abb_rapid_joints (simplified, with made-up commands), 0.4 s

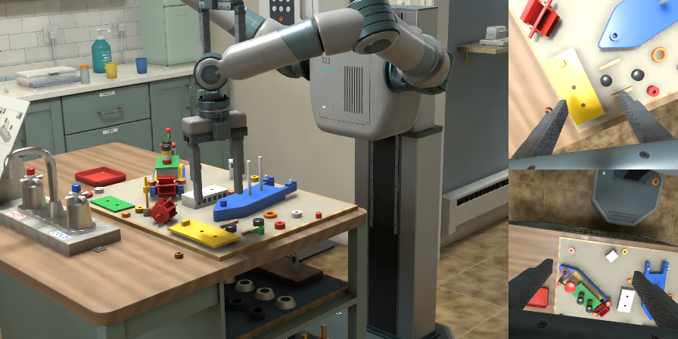R joints 140 49 -96 126 135 -97 78, 365 -220 340, 0 0 -100, 0 100 0, 128. L joints 114 20 -125 74 -60 74 -63, 713 157 112, -1 0 -100, -96 28 1, 83. Torso joints 628. Base. Camera 1737 1392 611, -65 -71 -27, -73 68 -3
T_ROB_R: MoveAbsJ [140.2,48.5,-95.7,125.7,135.5,-96.6,78.3], v10, fine, tool0;
T_ROB_R: g_MoveTo 128.0;
T_ROB_L: MoveAbsJ [114.1,19.8,-124.6,74.3,-59.7,74.0,-63.2], v10, fine, tool0;
T_ROB_L: g_MoveTo 82.6;
Set_torso [627.5];
Set_base [0.0,0.0,0.0];

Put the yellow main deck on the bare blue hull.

T_ROB_R: MoveAbsJ [140.3,48.5,-95.7,125.8,135.6,-96.6,78.4], v10, fine, tool0;
T_ROB_L: MoveAbsJ [108.6,12.3,-126.3,63.9,-58.2,71.4,-48.9], v200, fine, tool0;
Set_base [0.2,0.1,0.0];
